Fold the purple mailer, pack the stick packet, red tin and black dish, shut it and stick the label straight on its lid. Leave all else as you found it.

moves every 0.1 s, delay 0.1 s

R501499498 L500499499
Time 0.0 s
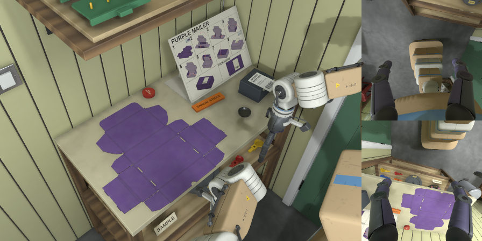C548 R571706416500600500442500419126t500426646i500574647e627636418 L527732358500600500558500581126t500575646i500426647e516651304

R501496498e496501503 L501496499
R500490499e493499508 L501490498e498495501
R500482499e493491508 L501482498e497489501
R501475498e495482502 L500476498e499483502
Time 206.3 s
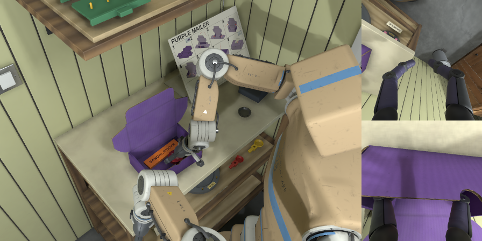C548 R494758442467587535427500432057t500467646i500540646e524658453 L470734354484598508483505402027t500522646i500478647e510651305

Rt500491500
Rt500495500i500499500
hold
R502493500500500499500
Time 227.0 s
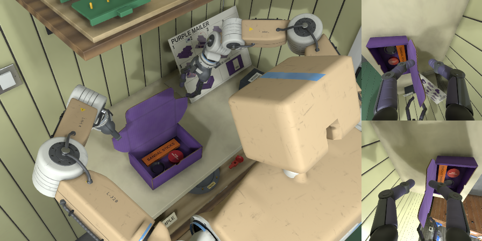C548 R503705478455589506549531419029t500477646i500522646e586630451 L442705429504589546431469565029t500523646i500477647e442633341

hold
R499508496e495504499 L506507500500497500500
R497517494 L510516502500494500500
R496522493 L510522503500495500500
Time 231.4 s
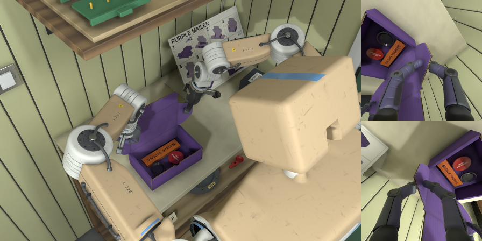C548 R503719468474593526481521404000t500492646i500508645e573635446 L452719427480593531402479502000t500512647i500496645e453639355

R495499486493529502500 L513500501500471493500e525498517
R495499487493529503500 L512500502501470493500e524498515
R495500489493529503500 L512500502502471493500e520501512
R494500490493530505500 L511500502503470492500e517502510
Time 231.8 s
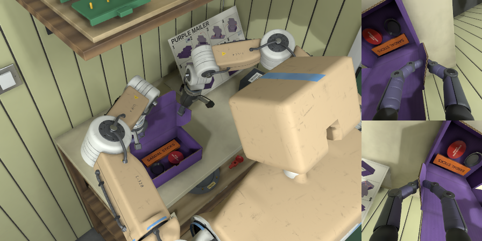C548 R502719464483595526443512419000t500493646i500508646e566637442 L456719428478595522409488461000t500511646i500496645e461638361

R494501490494529507500e491504493 L511501502506471493500e510503506
R496502489496527510500e500502501 L512502501509473494500e500502499
R500504487499523514500 L513505496514478495500e485503493
R505508485503517519500 L514509491519483498500
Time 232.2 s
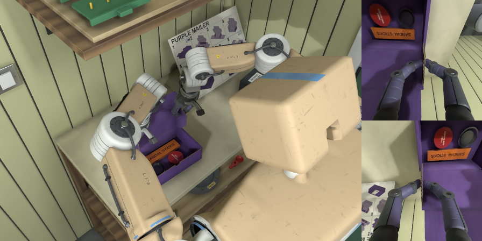C548 R500719460484595525414499449000t500493646i500508646e563638440 L460719429478595521432501426000t500511646i500496645e465638363

R509512483506510522500 L515512486522490501500
R512514483508501521500 L514516484522500503500
R513517484510494520500 L513519483521507505500
R512519485511489517500 L511520484519511506500e477527486
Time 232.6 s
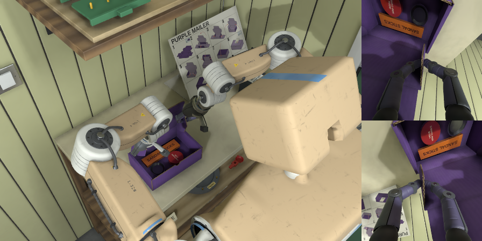C548 R503723454462585536411477461000t500494646i500509646e574643449 L465723425473585545443523421000t500510646i500495645e453641356

R512521487512487515500 L510522485517513508500
R511521488513486513500e531531513 L508522485516513510500
R511519490512488511500e533530512 L508521487514512510500
R509515493510491509500e529525508 L506516490511510507500e487517485
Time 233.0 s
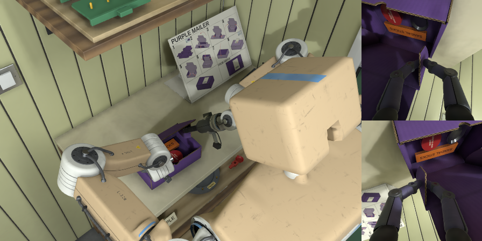C548 R507731450439568540425467442000t500494646i500509646e585654456 L469731420473568569428533439000t500509646i500495646e446652351

R507511495508492507500i500489495e522521505 L504513492508508505500t500491496e493504492
R505510496507492507500e512518501 L504512493507507505500e502500503
R504507498506494506500e504515499 L502508494506506505500e506500507
R503502500 L499503497504504503500e504501504
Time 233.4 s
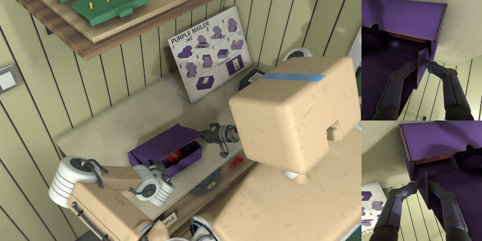C548 R509737448428556540436468430000t500494646i500509646e594663458 L470737417476556579418533452000t500509645i500494646e443656348

L499500498
hold
R500499499500499501500
hold
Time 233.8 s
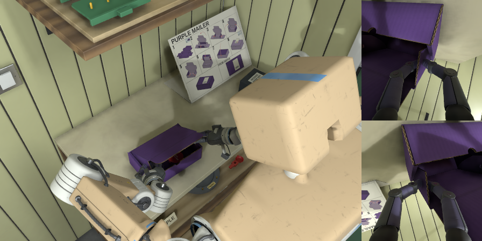C548 R510738448425553540439468428000t500494646i500509646e594665458 L470738416477552582416532456000t500509645i500494646e444656349

hold
R500499498
Rt500505498i500493497 Lt500495498i500507497
Rt500501500i500499500e502504500 Lt500499500i500501500
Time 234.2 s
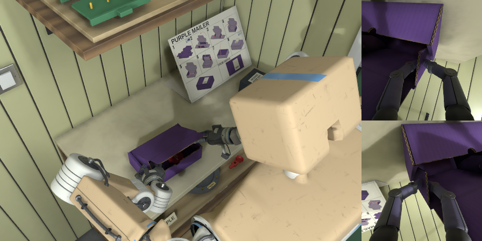C548 R510738448425552540439468427000t500494646i500509646e594666458 L470738416477552582416532456000t500509645i500494646e444656349

R500499497500501500500t500498500i500502500 Lt500502500i500498500e498503498
R501499497t500496500i500504500e504508500 L501500498500501500500t500504500i500496500e497505496
R503498493499500499500t500491500i500508500e509508500 L503499495499501498500t500508500i500491500e491506490
R508495486495499497500t500484499i500511500e517504502 L509496488496501496500t500522500i500479500e484509479
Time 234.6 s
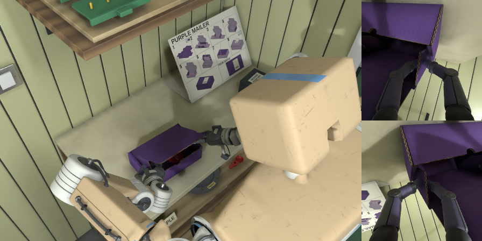C548 R510738448425553540439468428004t500491646i500511647e595667458 L470738416477552582416532456004t500512645i500492646e443657349

R512492483492498495500t500484499e520497504 L512493483493502494500t500536498i500470500e478511468
R514489491491497494500 L505489484492504493500t500535498i500469500e477507464
R518488505491496492500t500499500 L490488483491505494500t500516500e478494463
R527488521490494489500t500503501 L473486478489508496500t500502501e478480454
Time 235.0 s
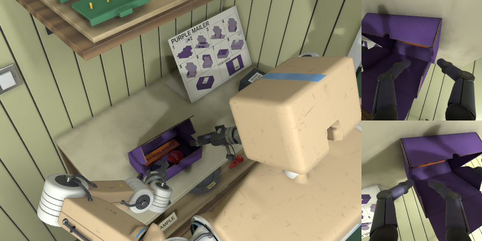C548 R514735442427560533439465429031t500474645i500522647e603666459 L474736411484560578417535456067t500547645i500463647e436660337

R533486529491493488500e542466501 L464485475489509496500e480471451
R531486527494491490500e540475497 L468486478489508495500e488471458
R523487519498490492500t500501500 L476487486488505493500e494482473
R512489509502489495500 L486490497488498489500
